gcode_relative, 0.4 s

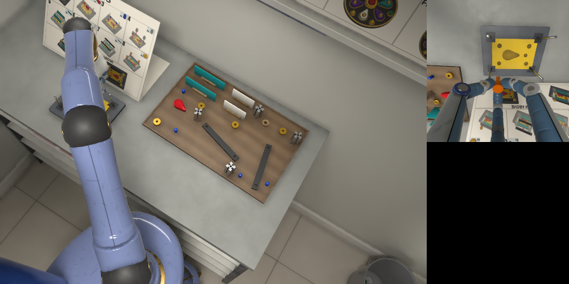R 461 423 997, 1 0 -100, 49 87 0, 14, tips 0 -15 146, 13 7 146, -13 7 146. Base. Camera 46 -154 2079, 38 15 -91, 52 -85 7

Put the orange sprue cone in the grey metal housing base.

G91 G1 X-32.3 Y64.3 Z-1.8 A0.1 B0.2 C-0.5 S0.0
M100 (index) 1.1 -0.4 0.3
